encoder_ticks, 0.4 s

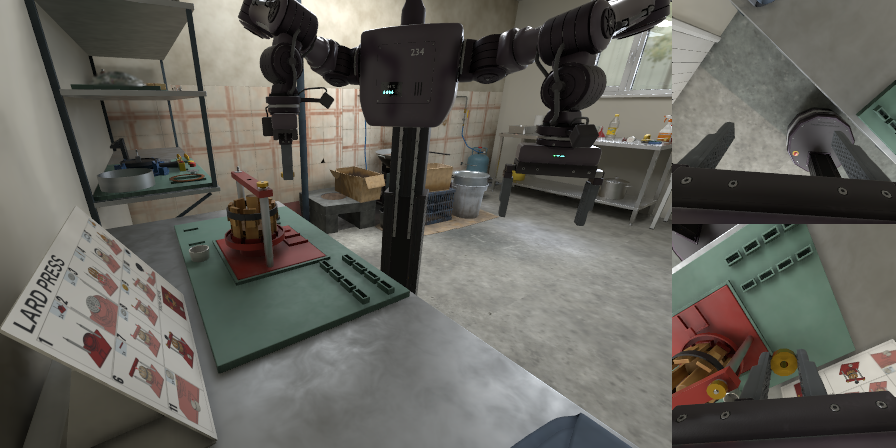R joints 114 26 -121 84 -72 23 -153, 553 -155 313, 0 0 -100, 87 50 0, 28. L joints 112 54 -124 93 -73 12 128, 505 333 264, 0 0 -100, 0 -100 0, 110. Torso joints 863. Base. Camera 1131 187 451, -87 -35 -36, -37 93 0
3341,2341,674,3007,1230,2308,303,28,3324,2658,637,3111,1215,2184,3502,110,863,0,0,2048

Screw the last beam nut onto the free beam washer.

3342,2343,675,3010,1230,2308,304,1,3324,2658,637,3112,1215,2183,3502,110,863,0,2,1930
